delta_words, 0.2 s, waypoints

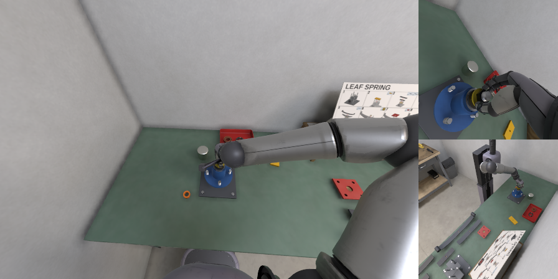R 40 471 303, 0 100 -1, -11 1 99, 27, tips 13 19 104, 20 58 105, 5 59 106, -8 34 55. Base. Head 4 49. Camera 646, 0 75 66, 100 0 0

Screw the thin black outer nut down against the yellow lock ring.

R away 1 ccw 10 close 1t500501500i500499500m500497498r500500499 B500500500
